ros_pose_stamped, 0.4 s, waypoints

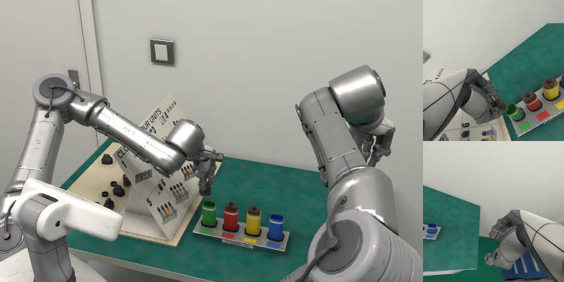R 624 -249 411, 0 0 -100, 100 0 0, 39, tips 14 23 134, 25 78 135, 6 78 135, -11 43 72. L 618 186 164, 1 2 -100, -90 -43 -1, 16, tips 15 -32 134, 26 -64 136, 7 -65 136, -11 -46 60. Base. Camera -204 -595 959, 64 59 -50, 68 -73 0
right_pose: {position: {x: 0.6239, y: -0.2491, z: 0.4108}, orientation: {x: -0.707, y: -0.708, z: 0.001, w: 0.000}}
right_gripper: {position: 0.0388}
right_thumb: {thumb_x: 0.0141, thumb_y: 0.0232, thumb_z: 0.1338}
right_index: {index_x: 0.0253, index_y: 0.0781, index_z: 0.1354}
right_middle: {middle_x: 0.0064, middle_y: 0.0782, middle_z: 0.1355}
right_ring: {ring_x: -0.0108, ring_y: 0.0431, ring_z: 0.0715}
left_pose: {position: {x: 0.6182, y: 0.1862, z: 0.1644}, orientation: {x: -0.847, y: 0.532, z: 0.001, w: 0.008}}
left_gripper: {position: 0.0161}
left_thumb: {thumb_x: 0.0155, thumb_y: -0.0318, thumb_z: 0.1343}
left_index: {index_x: 0.0256, index_y: -0.0636, index_z: 0.1358}
left_middle: {middle_x: 0.0068, middle_y: -0.0647, middle_z: 0.1356}
left_ring: {ring_x: -0.0107, ring_y: -0.0462, ring_z: 0.0600}
base: {forward: 0.0000, left: 0.0000, turn_left: 0.000}

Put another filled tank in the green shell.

right_pose: {position: {x: 0.6235, y: -0.2490, z: 0.4111}, orientation: {x: -0.707, y: -0.708, z: 0.002, w: 0.000}}
right_thumb: {thumb_x: 0.0137, thumb_y: 0.0231, thumb_z: 0.1338}
right_index: {index_x: 0.0253, index_y: 0.0780, index_z: 0.1354}
right_middle: {middle_x: 0.0064, middle_y: 0.0781, middle_z: 0.1354}
right_ring: {ring_x: -0.0108, ring_y: 0.0431, ring_z: 0.0716}
left_pose: {position: {x: 0.6258, y: 0.1776, z: 0.1483}, orientation: {x: -0.843, y: 0.538, z: -0.004, w: 0.007}}
left_gripper: {position: 0.0012}
left_thumb: {thumb_x: 0.0168, thumb_y: -0.0464, thumb_z: 0.1303}
left_index: {index_x: 0.0238, index_y: -0.0537, index_z: 0.1330}
left_middle: {middle_x: 0.0065, middle_y: -0.0587, middle_z: 0.1333}
left_ring: {ring_x: -0.0106, ring_y: -0.0455, ring_z: 0.0606}
base: {forward: 0.0002, left: -0.0001, turn_left: 0.000}
